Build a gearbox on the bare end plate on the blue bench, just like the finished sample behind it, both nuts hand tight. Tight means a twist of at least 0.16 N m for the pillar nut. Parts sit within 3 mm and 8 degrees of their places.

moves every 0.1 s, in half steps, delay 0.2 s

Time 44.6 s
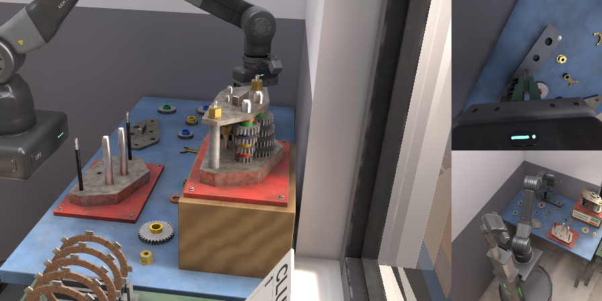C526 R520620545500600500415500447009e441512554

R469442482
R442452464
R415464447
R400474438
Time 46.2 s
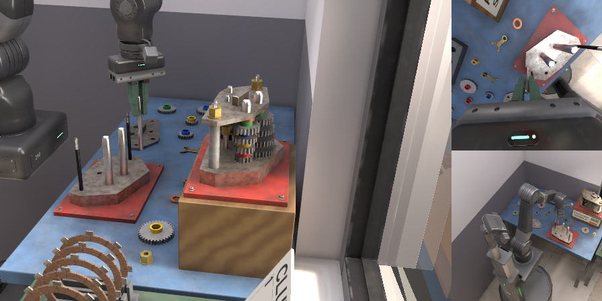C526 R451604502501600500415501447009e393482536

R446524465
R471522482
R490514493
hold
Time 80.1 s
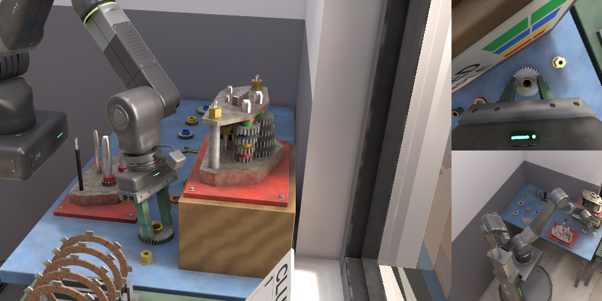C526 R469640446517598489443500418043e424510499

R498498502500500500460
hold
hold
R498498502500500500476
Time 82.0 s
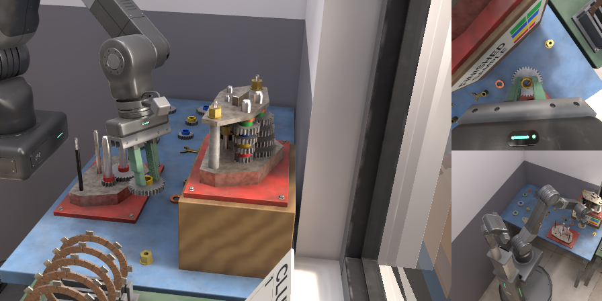C526 R463616457514598484427500432023e410494515

R446436601500552500500
R448460595500550500500
R457484580500542500500
R473508550502526500500
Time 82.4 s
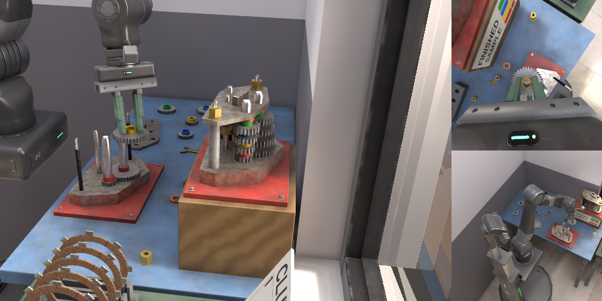C526 R452600478508598480407500462023e392482532

R488522525502512500500
R496520508
hold
hold
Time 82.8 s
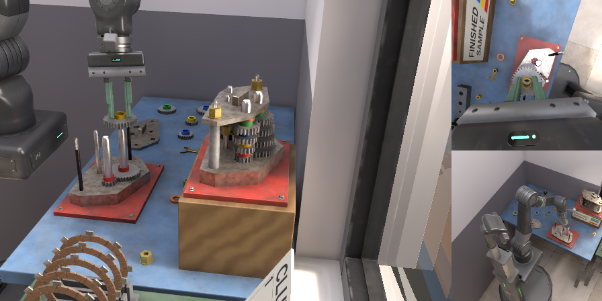C526 R446601489504598480402500482023e387480537

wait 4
R500498500
hold
hold
R500498502
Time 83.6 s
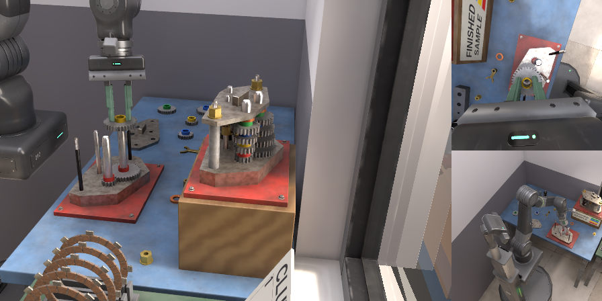C526 R446602489504598480402500483023e388481537

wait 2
R498504500
R498512500
R500524500
R500536500
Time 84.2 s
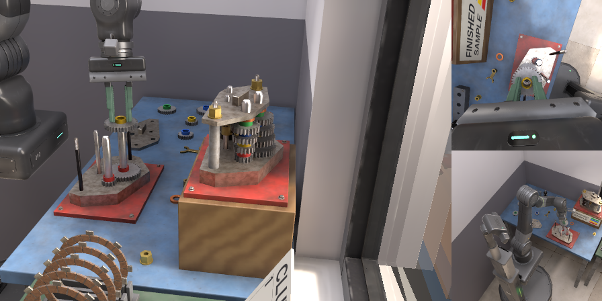C526 R446603489504598480402500483023e388481537

R498558500
R498574502
R500576502
R500564502
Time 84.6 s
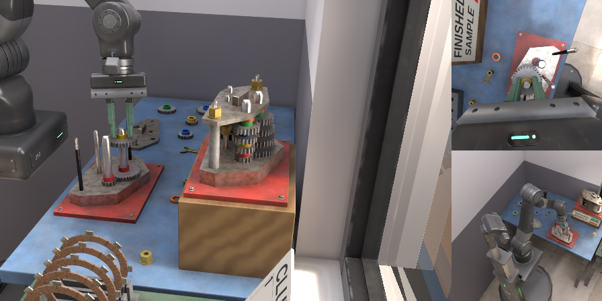C526 R446613489504598480402500483023e395483534

R498542502
R498520502
R498506502
hold
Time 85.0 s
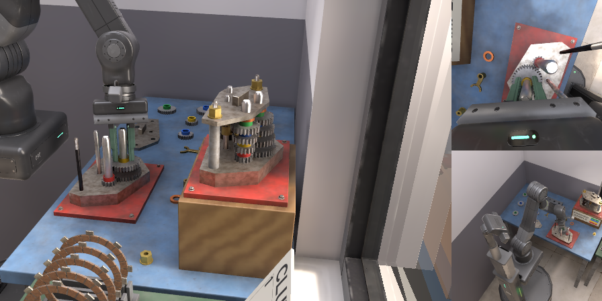C526 R446625489503598480402500483023e407489530

hold
R498500500500500500510
R498500500500500500509
hold
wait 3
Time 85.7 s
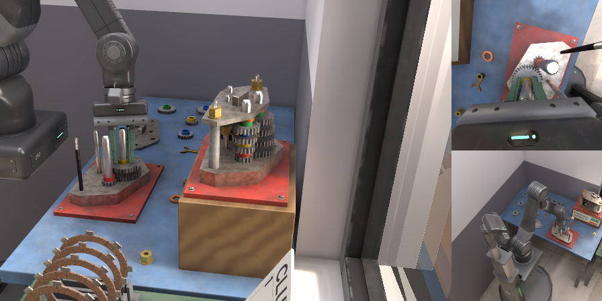C526 R446626489504598480402500483029e408489530

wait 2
R498484502
R498462502
R498430502
R500406500
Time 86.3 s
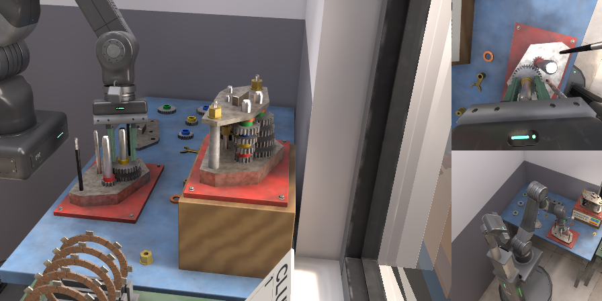C526 R446624489503598480402500483032e407489530

R500398502
R501406510
R510432537506496500500
R522464565510490503510
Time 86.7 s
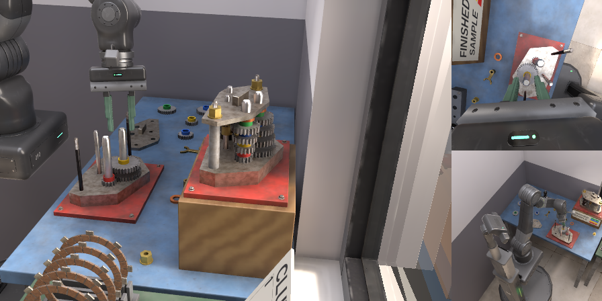C526 R446605489504598480402500483032e392482535

R534494594516484505500
R539516615520482505500
R541532623520480505500
R539542623520480507500
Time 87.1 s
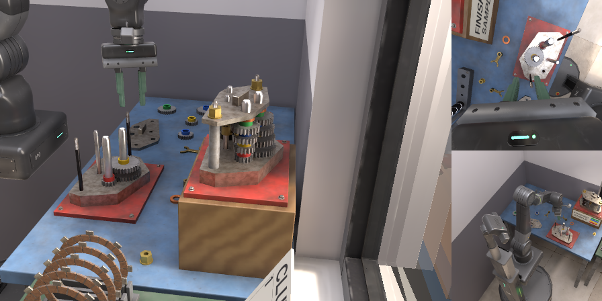C526 R451599505503599488403500474032e386480541

R541546621520482507500
R539550621520482507500
R537552618520482507500
R537554616520482507500
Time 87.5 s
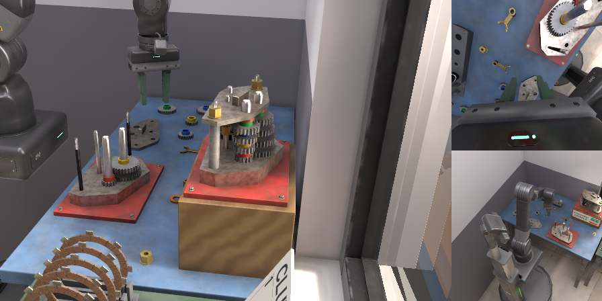C526 R460607531499600502408499461042e396483545

R537556614519482509500
R537556614517482509500
R535558614517484509500
R533560612517484509500
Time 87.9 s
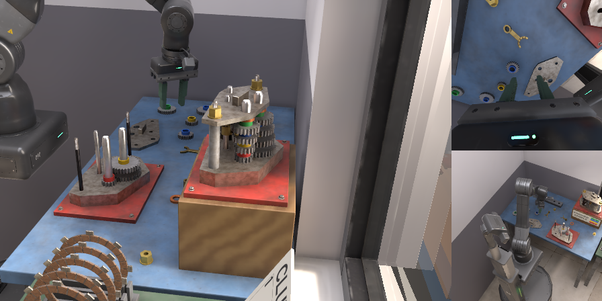C526 R468619556491599514414499449042e411489553

R532558602515484509500
R529554590513486509500
R518542563510490507500
R510528537506494502500
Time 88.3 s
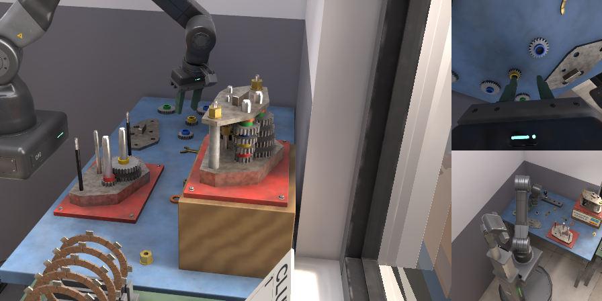C526 R476630579482596523421499439042e426500564

R503514516504498500500
hold
R500500498
hold
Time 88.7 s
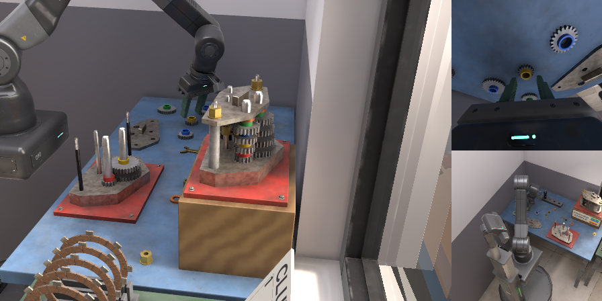C526 R478636586478594526423500436042e433507569

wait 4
R498498498
hold
hold
R498498498
hold
R496500498
R496506500
R496512504
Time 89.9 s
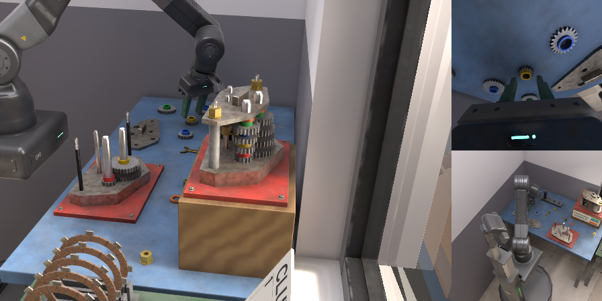C526 R478636586478594526423500436042e433507568

R498512504
R498510500
R498506498
R498504498
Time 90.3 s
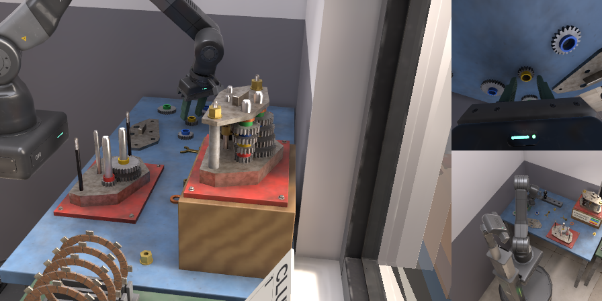C526 R478638586478594526423500436042e434508569

hold
R498500500500500500460
R498498500500500500460
R498498498500500500460
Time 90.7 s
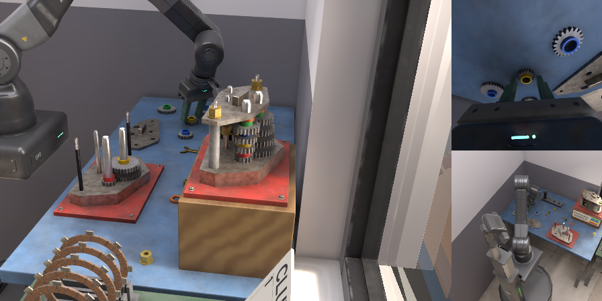C526 R478639586478594526423500436042e435509569

R498498498500500500473
hold
hold
hold
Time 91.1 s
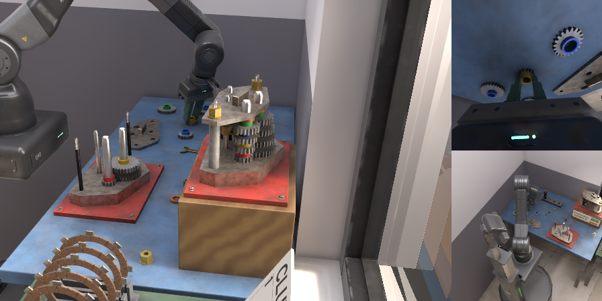C526 R477639586478594526423500436023e435509569

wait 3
R496482496
R495464490
R486440467
R477426443
R469420416
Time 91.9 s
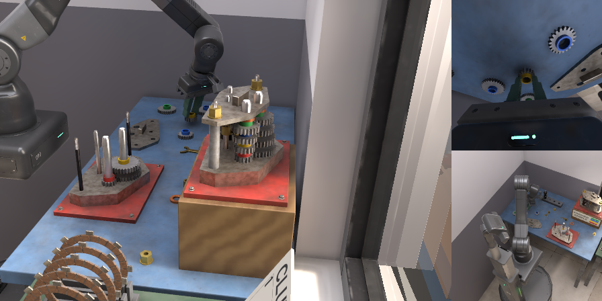C526 R477634585478594526423500436023e433507568

R464426402500498500500
R460434393
R459440389
R457444385
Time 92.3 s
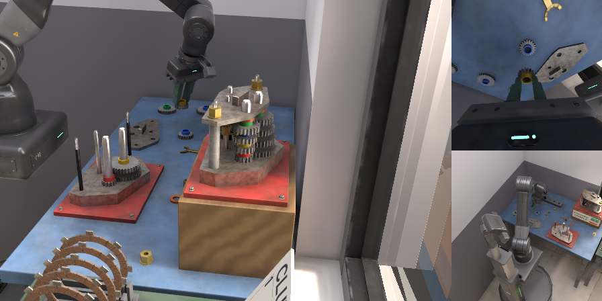C526 R470618567479594526424501435023e421496558

R455448385
R455452383
R455456383
R457458381
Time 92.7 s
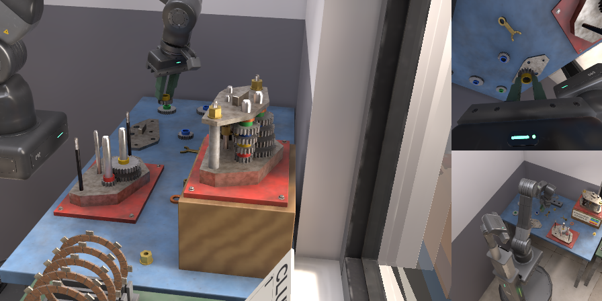C526 R461607542479594526424501435023e410488546

R455462379
R455466379498498500500
R455472379
R455478377
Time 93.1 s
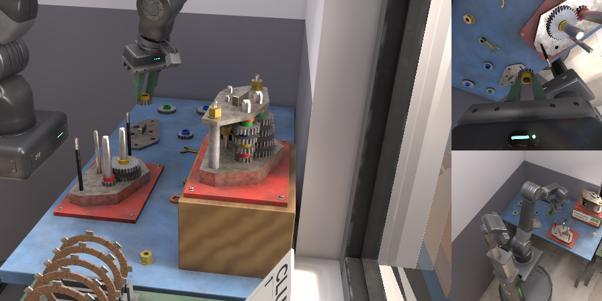C526 R452598517479594526424501435023e401485537

R455488377500498502500
R459506387
R464522404
R478532441
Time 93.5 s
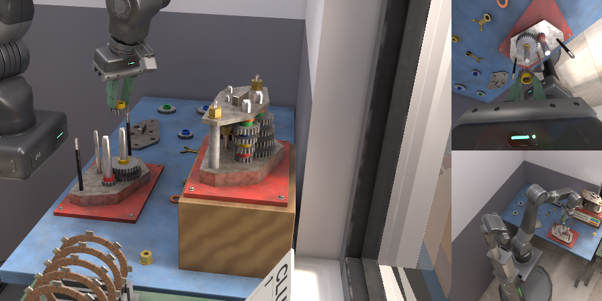C526 R443595491478594526424501435023e399485527

R490534473
R498522496
hold
hold
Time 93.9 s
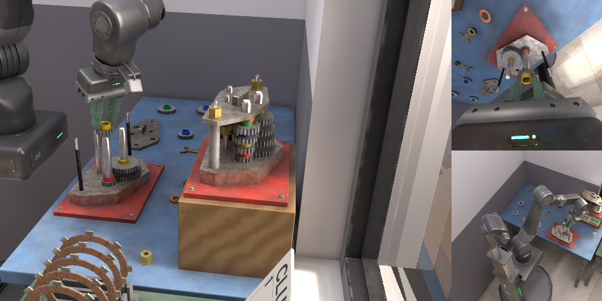C526 R439601480478594526425500434023e402489519

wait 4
R498498504
hold
hold
hold
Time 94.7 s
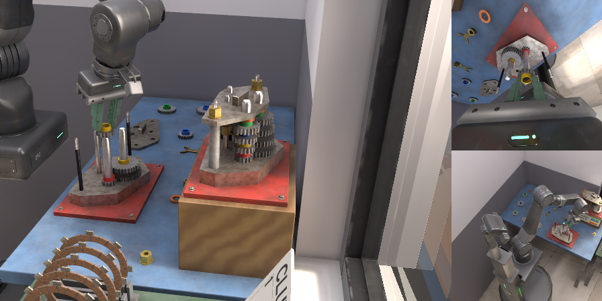C526 R439601480478594526425500434023e402489518

R500506502
R498514502
R498526502
R498536502
R500558502
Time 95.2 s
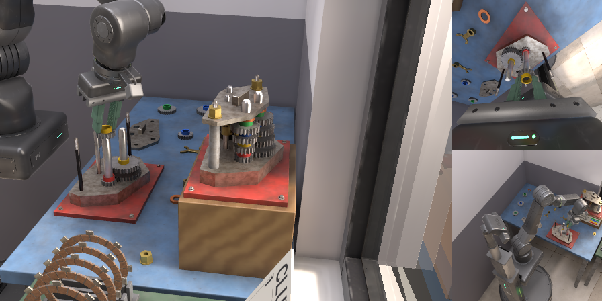C526 R439603481478594526425500434023e403489518

R500576502
R498578502
R498566502
R498542502
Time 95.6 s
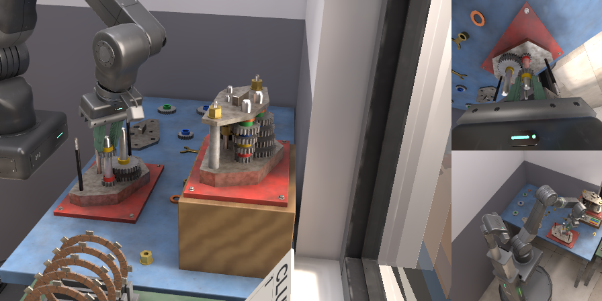C526 R439615481477594526425500434023e409494514

R498520502
R498506502
hold
hold
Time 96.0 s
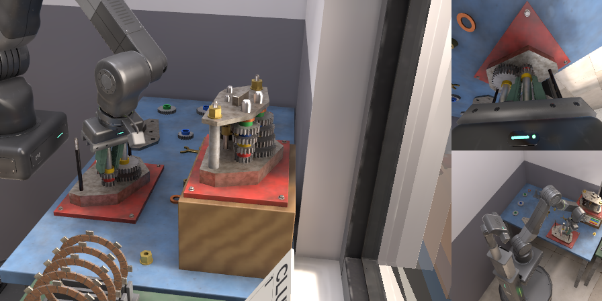C526 R439626481478594526425500434023e415498510

R498500502500500500510
hold
hold
hold
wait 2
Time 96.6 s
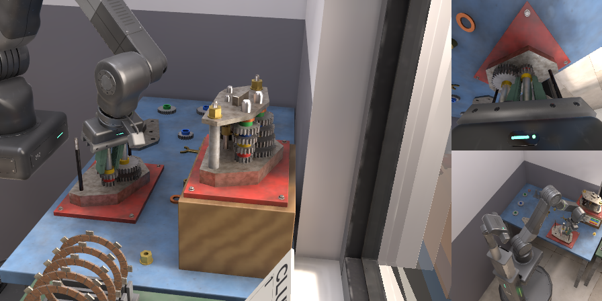C526 R439626481478594526425500434032e415498510

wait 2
R500484502
R500466502
R498434502
R498410502
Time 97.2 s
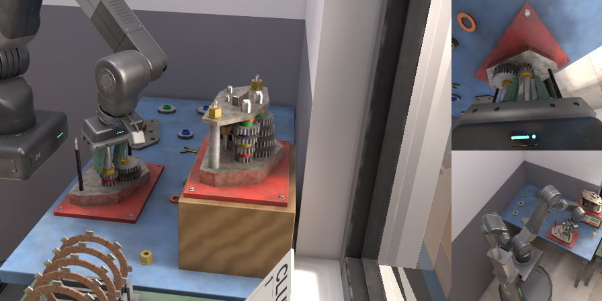C526 R439624481478594526425500434033e414498510

R498402502
R502412502498500500500
R516440507496500498500
R533476514494500496504
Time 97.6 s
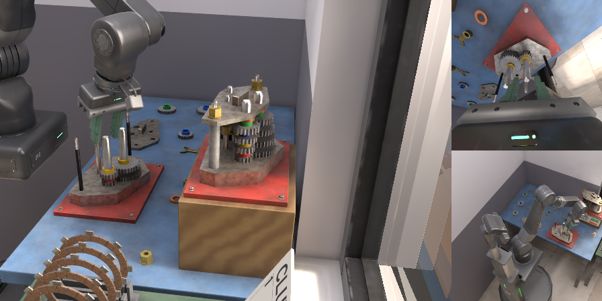C526 R439606481478594525425500434033e405491517

R557518521491500491500
R579550525487498487500
R588570529485498485500
R590580530483500485500
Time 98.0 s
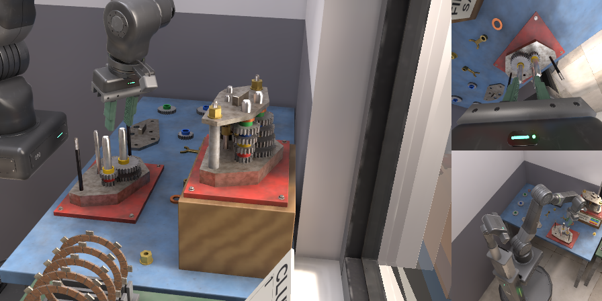C526 R448604484482596520425500434033e404489521

R586586529483500485500
R584588529485500485500
R577584527487500485500
R567576522487500487500
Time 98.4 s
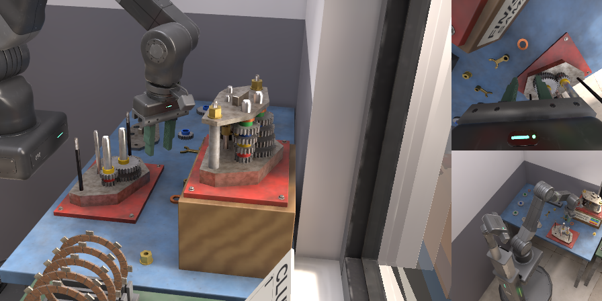C526 R467621490492599508425499434037e417496523

R545556515491500489500
R525536510494498494500
R510516503
hold
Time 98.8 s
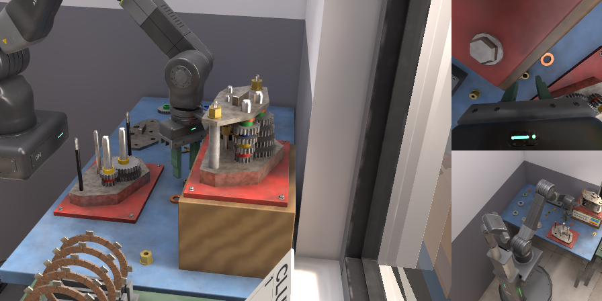C526 R480635494499600501425500434037e430504525

R498500500
hold
hold
R496508500
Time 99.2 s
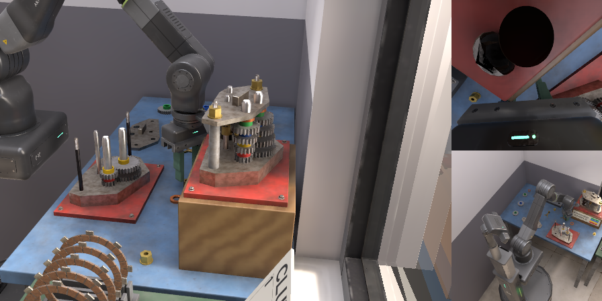C526 R481637494500600500426500433037e432506525

R494516500
R496518500500502500500
R498514502
R500510502
R498506502
